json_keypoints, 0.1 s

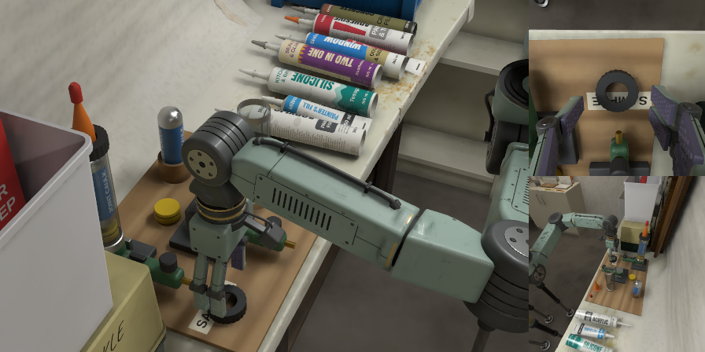R 690 133 68, 1 0 -100, 50 87 0, 76. Base. Camera 700 813 877, -7 -74 -67, -100 9 0
{"arm": {"points": [689.7, 133.3, 188.0, 666.4, 91.5, 68.0, 714.3, 174.3, 68.0]}, "base": [0.0, 0.0, 0.000]}

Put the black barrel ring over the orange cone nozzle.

{"arm": {"points": [689.5, 133.2, 172.0, 665.7, 91.5, 52.1, 713.6, 174.3, 51.9]}, "base": [0.2, -0.1, 0.000]}
